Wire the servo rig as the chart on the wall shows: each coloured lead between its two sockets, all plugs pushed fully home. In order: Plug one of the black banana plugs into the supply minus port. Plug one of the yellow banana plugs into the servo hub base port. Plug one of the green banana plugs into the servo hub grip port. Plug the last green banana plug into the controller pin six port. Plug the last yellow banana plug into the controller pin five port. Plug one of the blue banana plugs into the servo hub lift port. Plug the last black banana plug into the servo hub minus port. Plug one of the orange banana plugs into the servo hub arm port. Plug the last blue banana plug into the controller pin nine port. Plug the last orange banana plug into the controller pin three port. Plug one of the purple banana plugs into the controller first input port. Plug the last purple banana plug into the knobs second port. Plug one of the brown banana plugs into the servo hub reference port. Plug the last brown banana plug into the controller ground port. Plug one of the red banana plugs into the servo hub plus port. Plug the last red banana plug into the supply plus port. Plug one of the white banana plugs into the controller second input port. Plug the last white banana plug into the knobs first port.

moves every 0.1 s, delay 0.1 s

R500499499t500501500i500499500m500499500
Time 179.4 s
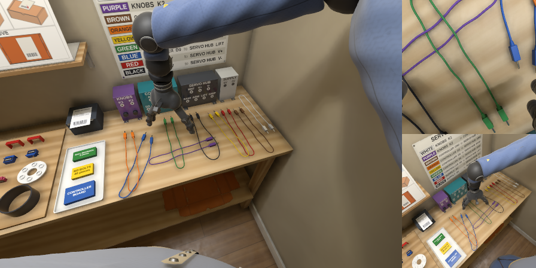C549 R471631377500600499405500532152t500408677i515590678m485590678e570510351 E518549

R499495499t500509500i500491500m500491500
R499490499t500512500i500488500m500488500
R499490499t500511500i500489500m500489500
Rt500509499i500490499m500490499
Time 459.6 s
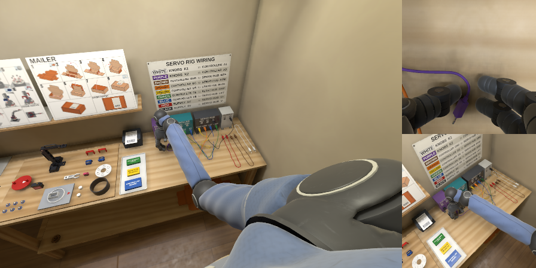C545 R445726445500600500402500479019t500479677i515520678m485520678e508669332 E466545

R500498505500508501500
R500498505500509501500t500499500
R500499504500509501500
R500499505501509501500
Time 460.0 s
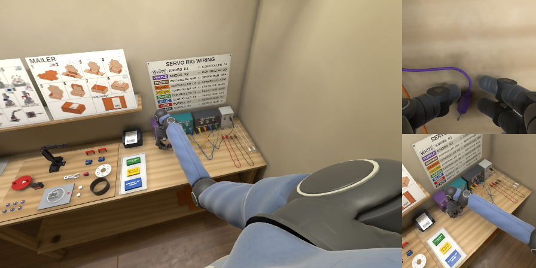C545 R445726447499600500400499491021t500478677i515521678m485521678e508667334 E466545

R500499505501509500500
R501498505500508500500
R501499505500508501500
R500501506500507501500
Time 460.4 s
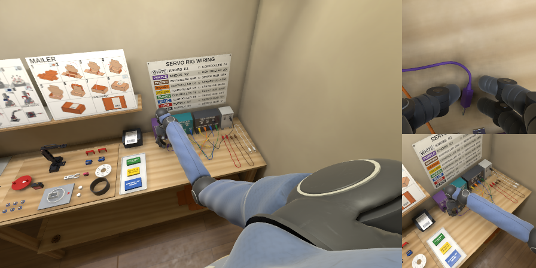C545 R445727450498600500400498505021t500477677i515521678m485521678e508666335 E466545

R500504506500505500500
R500507506501502500500
R501505503
R501500500
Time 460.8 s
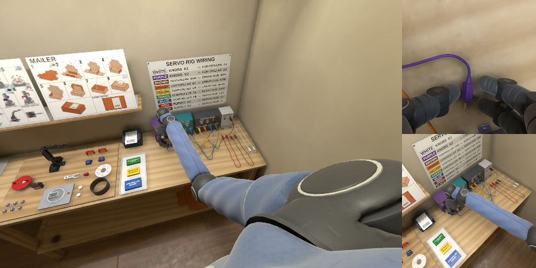C545 R445729453497600500401497512021t500477677i515521678m485521678e508665338 E466545

hold
hold
R500499498i500501500
R500499497t500503499i500499499m500498499
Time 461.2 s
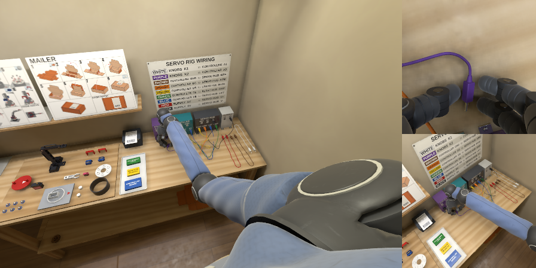C545 R446730454497600501401497512021t500478676i515521678m485521678e508665338 E466545

R500500497t500506498i500496499m500496499
R500501498t500508497i500494498m500494498
Rt500504499i500497500m500497500
Rt500504499i500497499m500497499
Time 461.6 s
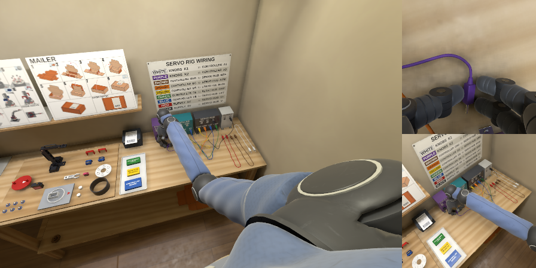C545 R446730453497600501401497512012t500483674i515518676m485517677e508665338 E466545

Rt500499501i500500501m500500501
Rt500500501i500499500m500499500
hold
Rt500501500
